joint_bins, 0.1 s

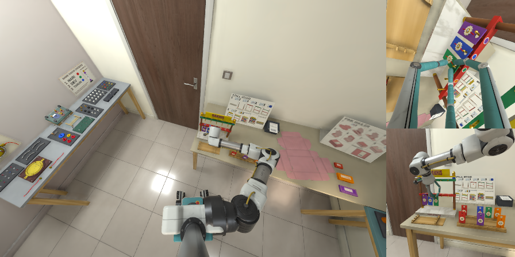R joints 66 46 -93 109 35 -76 91, 653 -221 147, 49 -16 -86, 82 -26 51, 18, tips 0 -15 200, 13 8 200, -13 8 199. Torso joints 464. Base. Camera 47 -10 1195, 53 -1 -85, -3 -100 0

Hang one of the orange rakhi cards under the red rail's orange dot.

128 128 128 127 129 128 127 27 128 128 128 128 128 128 128 128 128 128 128 128 128
